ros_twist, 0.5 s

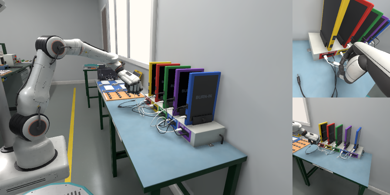R 670 221 107, 18 9 -98, 58 -81 3, 0, tips 24 55 155, 26 75 157, 9 64 89, -15 61 79, -31 60 72. Base. Camera 187 -812 452, 47 83 -30, 88 -48 2

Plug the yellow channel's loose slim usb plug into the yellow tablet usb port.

twist: {linear: {x: 0.044, y: -0.003, z: 0.005}, angular: {x: -0.03, y: -0.11, z: -0.68}}
gripper: {position: 0.000}
thumb: {thumb_x: 0.000, thumb_y: 0.000, thumb_z: 0.000}
index: {index_x: 0.000, index_y: 0.000, index_z: 0.000}
middle: {middle_x: 0.000, middle_y: 0.000, middle_z: 0.000}
ring: {ring_x: 0.000, ring_y: 0.000, ring_z: 0.000}
little: {little_x: 0.000, little_y: 0.000, little_z: 0.000}
cmd_vel: {linear: {x: 0.000, y: 0.000}, angular: {z: 0.000}}
